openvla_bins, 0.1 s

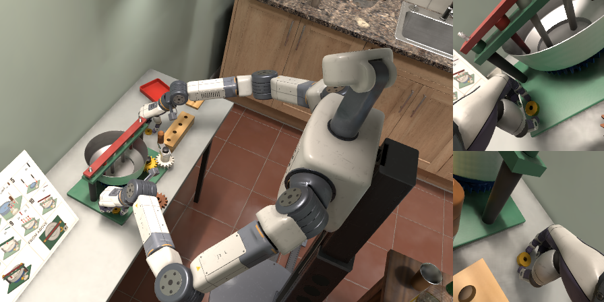R -312 -84 1641, -17 65 74, -98 -6 -18, 17, tips 15 24 124, 15 69 125, 7 43 73, -10 40 66, -22 39 59. L -367 191 1360, -17 65 74, 88 43 -18, 21, tips 15 -22 124, 15 -72 125, 6 -44 73, -10 -40 65, -22 -39 59. Base. Camera 1227, 17 -65 -74

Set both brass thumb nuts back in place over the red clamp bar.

128 128 128 128 128 128 59 128 128 128 128 128 128 128 128 128 128 128 128 128 128 128 128 128 128 128 128 128 39 128 123 126 128 132 127 128 128 126 128 128 126 129 128 126 128 128 128
